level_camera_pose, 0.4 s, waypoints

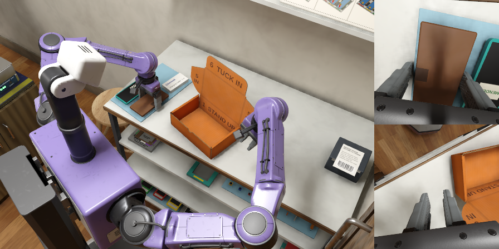R 201 959 719, -17 97 20, -64 -26 72, 26. L -156 1106 1046, 0 100 0, -75 1 66, 86. Base. Camera 1131, 0 77 64, 100 0 0
R550740430483597520436474572026 L461777512500600500425501566086 B500500500

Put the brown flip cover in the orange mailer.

L461776512501600500425501566081
